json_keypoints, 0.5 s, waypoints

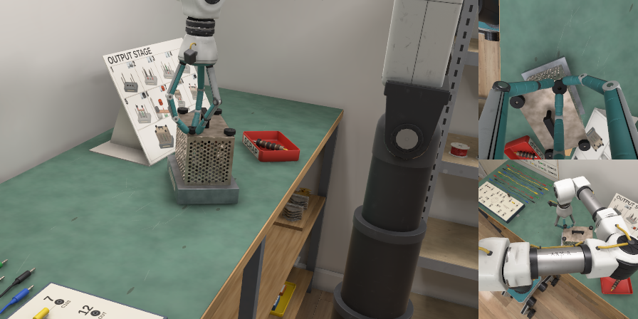R 444 -181 176, 0 0 -100, 94 -34 0, 19, tips 0 -14 198, 16 6 199, -14 10 199. Base. Camera 8 906 560, 27 -89 -36, -94 -32 9
{"arm": {"points": [444.1, -181.6, 296.1, 425.9, -175.0, 176.1, 462.3, -188.0, 176.1], "thumb": [0.0, -14.1, 197.9], "index": [15.5, 5.6, 198.7], "middle": [-13.5, 9.7, 198.6]}, "base": [0.0, 0.0, 0.000]}

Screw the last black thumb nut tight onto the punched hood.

{"arm": {"points": [443.9, -183.1, 295.6, 443.6, -171.2, 175.6, 443.7, -194.9, 175.6], "thumb": [0.0, 0.2, 192.1], "index": [-14.7, -0.8, 187.1], "middle": [9.6, -9.0, 187.6]}}
